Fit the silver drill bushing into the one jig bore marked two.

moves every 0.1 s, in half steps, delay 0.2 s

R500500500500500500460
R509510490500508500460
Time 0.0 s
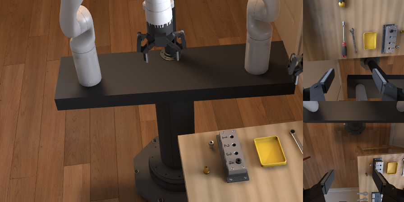C545 R490749543500600500600500502086e434663598 L598756517500600500400500498086e558668585

R526526476500522500460
R542546464500530500500
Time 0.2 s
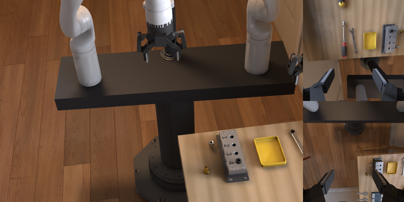C545 R491749543500600500600500501086e434663598 L598756517500600500400500498086e558668585

R553556455500532500462
R556562452500532500500
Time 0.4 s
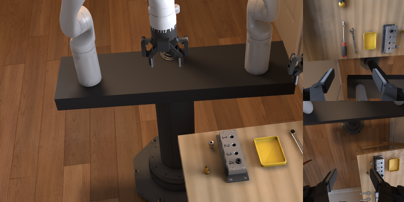C545 R494753539500600500600500491069e437664595 L598756517500600500400500498086e558668585

R556564450500532500500
R554566451498532499500
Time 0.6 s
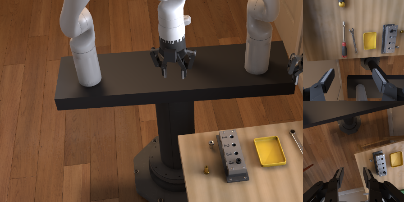C545 R500759534500600501598500478046e443667590 L598756517500600500400500498086e558668585

R554568451498532499500
R553570455499532498500
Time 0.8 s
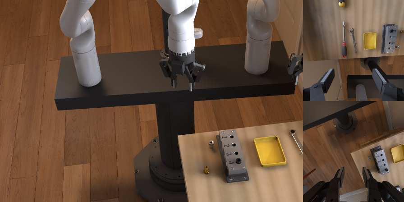C545 R506766529499600501594501466039e450671584 L598756517500600500400500498086e558668585

R550572456499532498500
R545578461498532499500e557554469
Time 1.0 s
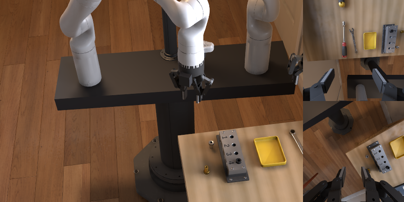C545 R512774523499600500589501455038e457677579 L598756517500600500400500498086e558668585

R542582462498532499500e554556472
R534578470499532498500e543550475
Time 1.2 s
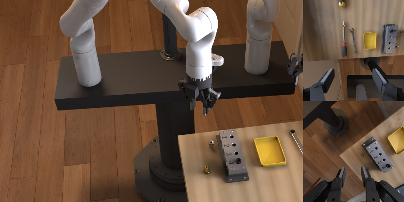C545 R518782519500600500583501444038e463682574 L598756517500600500400500498086e558668585

R523572478499532498500
R514558487498532499500
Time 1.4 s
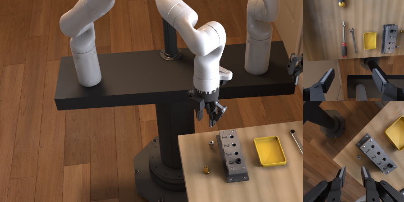C545 R522791515499600500575501434038e470689571 L598756517500600500400500498086e558668585

R506542493498532499500
R505522497499522498500
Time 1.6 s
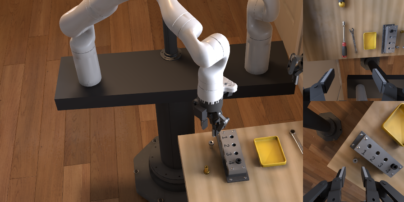C545 R524799513499600500566501425038e474694569 L598756517500600500400500498086e558668585

R500508500
R498502499500502500500
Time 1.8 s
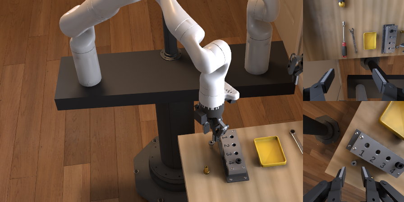C545 R525803512500600500557500418038e476696568 L598756517500600500400500498086e558668585

hold
hold
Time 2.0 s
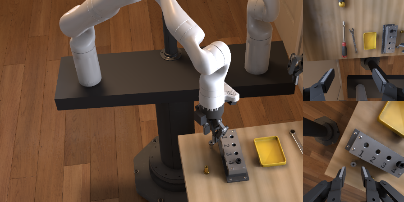C545 R525804512500600500556500417038e476697568 L598756517500600500400500498086e558668585

R499510502
R499528502
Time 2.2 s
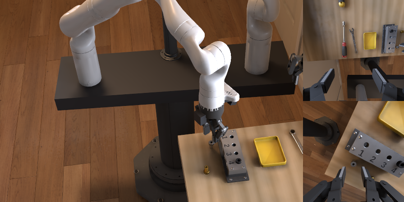C545 R525804512500600500555500417038e476697568 L598756517500600500400500498086e558668585

R499536502
R500532500
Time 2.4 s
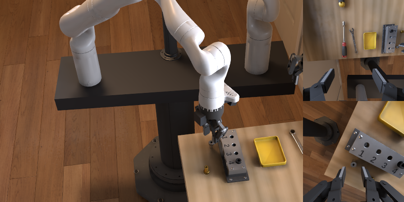C545 R525805512500600500555500417038e476697568 L598756517500600500400500498086e558668585

R500518500
hold
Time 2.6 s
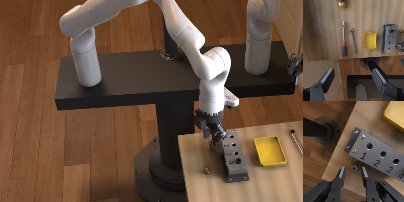C545 R525809512500600500555500417038e477698567 L598756517500600500400500498086e558668585

hold
hold
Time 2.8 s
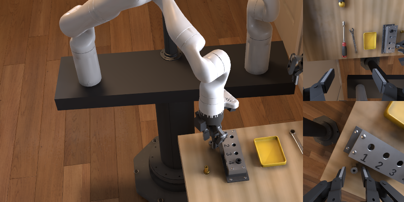C545 R525811513500600500555500417038e478699567 L598756517500600500400500498086e558668585

hold
R500500500500500500462
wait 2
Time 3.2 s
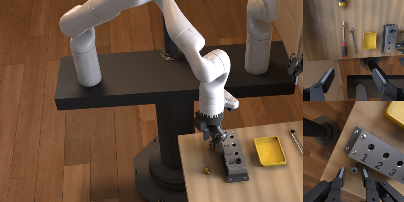C545 R525811513500600500555500417038e478699567 L598756517500600500400500498086e558668585

hold
hold
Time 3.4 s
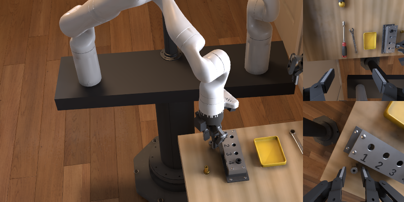C545 R525811513500600500555500417031e478699567 L598756517500600500400500498086e558668585

hold
hold
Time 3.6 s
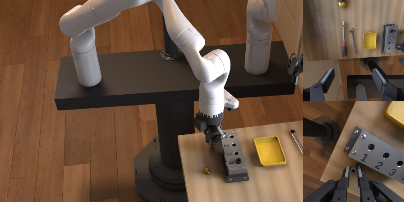C545 R525811513500600500555500417017e478699567 L598756517500600500400500498086e558668585

hold
R502478499
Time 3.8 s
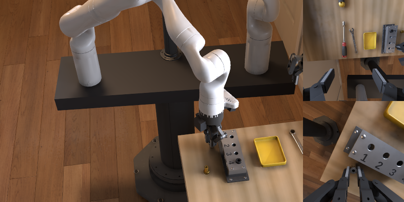C545 R525811513500600500555500417017e478699567 L598756517500600500400500498086e558668585

R505454497
R517436492
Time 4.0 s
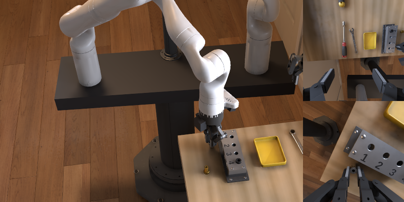C545 R525811513499600500555501417017e478699567 L598756517500600500400500498086e558668585

R526438491
R542448485
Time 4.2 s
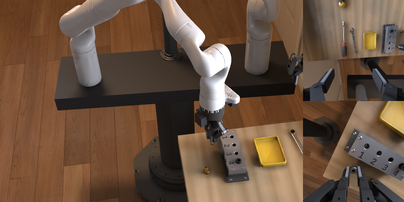C545 R526804512500600500555500417017e477697567 L598756517500600500400500498086e558668585

R554462478
R554490478
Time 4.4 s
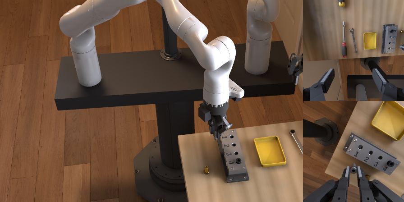C545 R529797511500600500555500417017e477698567 L598756517500600500400500498086e558668585

R549512481
R535524487
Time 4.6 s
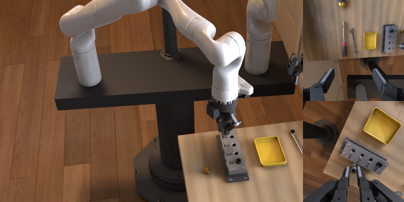C545 R535793508500600500555500417017e480703565 L598756517500600500400500498086e558668585

R519526493
R507516496
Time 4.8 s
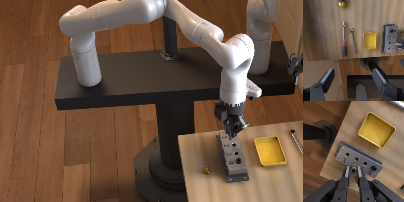C545 R540795506499600500555501417017e483711561 L598756517500600500400500498086e558668585

R502508499
hold
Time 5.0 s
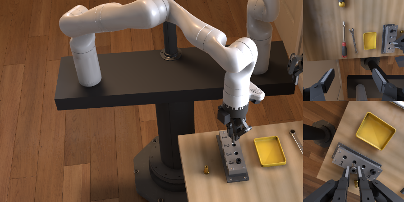C545 R542797506499600500555500417017e485715560 L598756517500600500400500498086e558668585

hold
R500500500
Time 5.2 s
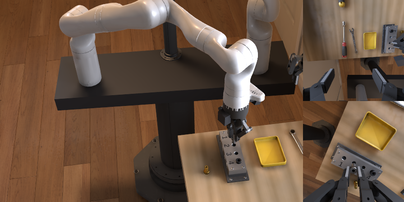C545 R542798506500600500555500417017e485715560 L598756517500600500400500498086e558668585

R500504500
R501510498
R500512500
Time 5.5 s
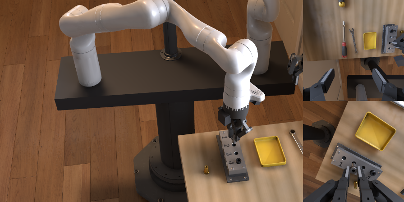C545 R542798506500600500555500417017e485715560 L598756517500600500400500498086e558668585

R500512500
R500508500
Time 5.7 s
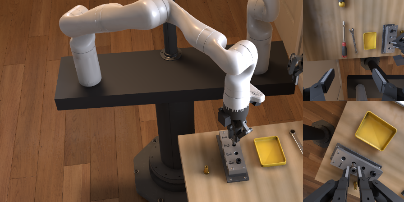C545 R542799506500600500555500417017e485715560 L598756517500600500400500498086e558668585

R500510500
R500512500
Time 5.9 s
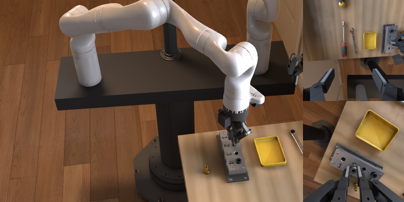C545 R542800506500600500555500417017e485716560 L598756517500600500400500498086e558668585

R500512500
R500510500
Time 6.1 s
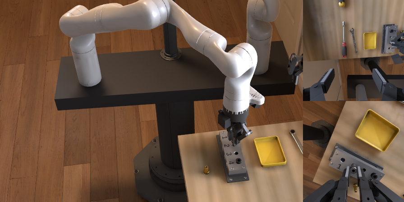C545 R542802506500600500555500417017e485715560 L598756517500600500400500498086e558668585

R500516500
R500520500
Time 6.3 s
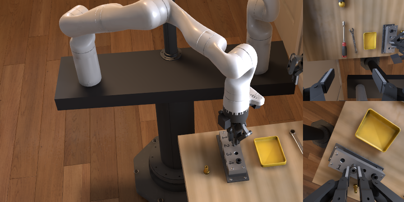C545 R542802506500600500555500417017e485716560 L598756517500600500400500498086e558668585

R500524500
R500520500
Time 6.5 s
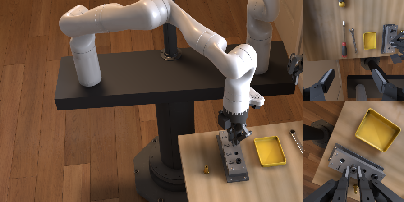C545 R542803506500600500555500417017e485716560 L598756517500600500400500498086e558668585

R500514500
R500514500
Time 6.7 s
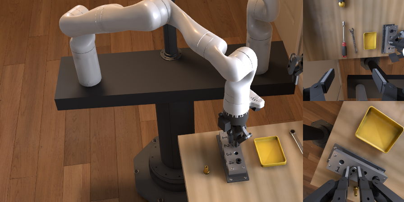C545 R542805505500600500555500417017e486716559 L598756517500600500400500498086e558668585

R500516500
R500522500
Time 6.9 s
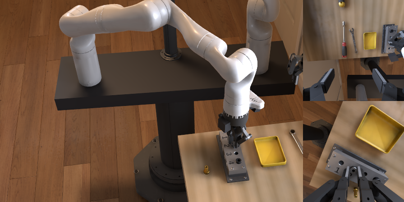C545 R542806505500600500555500417017e486717559 L598756517500600500400500498086e558668585

R500500500
hold
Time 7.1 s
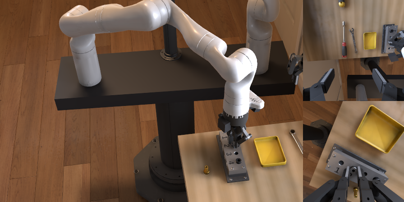C545 R542806505500600500555500417017e486717560 L598756517500600500400500498086e558668585

hold
hold
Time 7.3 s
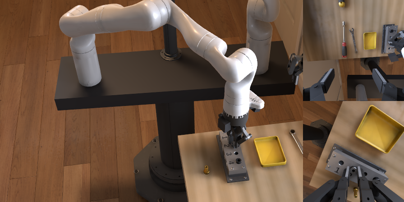C545 R542806505500600500555500417016e486716560 L598756517500600500400500498086e558668585

hold
hold
R500500500500500500512
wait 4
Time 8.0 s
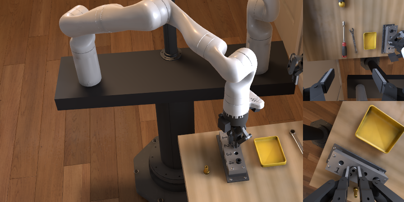C545 R542806505500600500555500417016e486716560 L598756517500600500400500498086e558668585

hold
hold
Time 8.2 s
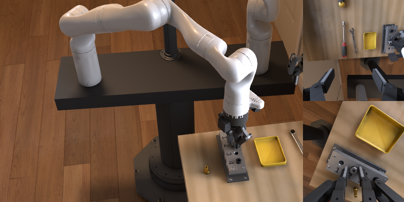C545 R542806505500600500555500417029e486716560 L598756517500600500400500498086e558668585

R500480500
R500450500
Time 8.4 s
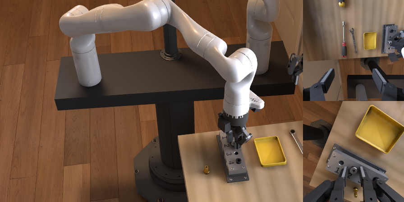C545 R542806505500600500555500417029e486716560 L598756517500600500400500498086e558668585

R500420500
R500406500
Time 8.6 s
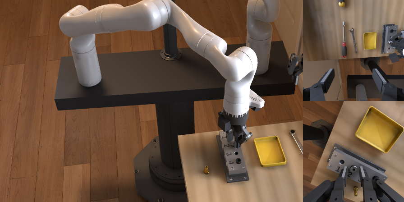C545 R542803506500600500555500417029e486716560 L598756517500600500400500498086e558668585

R498416501
R498442501
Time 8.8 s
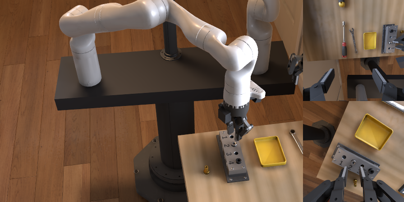C545 R542793506500600500556500417029e485715560 L598756517500600500400500498086e558668585

R498464499
R498470499
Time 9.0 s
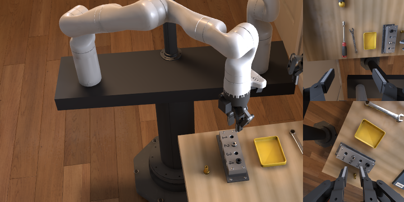C545 R542784506500600499555499417029e484715559 L598756517500600500400500498086e558668585

R498480501
hold
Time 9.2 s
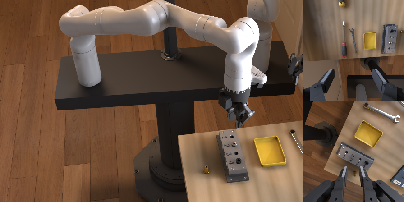C545 R542780505500600500555500417029e485719557 L598756517500600500400500498086e558668585

hold
hold
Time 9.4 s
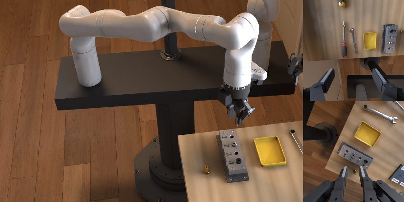C545 R542777506500600499556499417029e486723555 L598756517500600500400500498086e558668585

hold
hold
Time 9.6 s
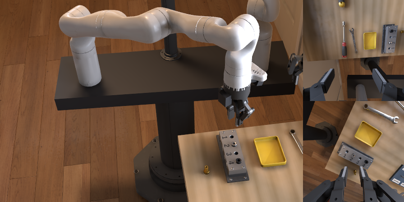C545 R542778506500600500555500417029e486724554 L598756517500600500400500498086e558668585

hold
hold
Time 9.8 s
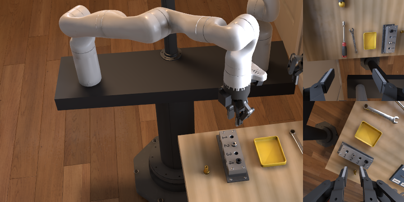C545 R542778506500600500555500417029e486724554 L598756517500600500400500498086e558668585

hold
hold
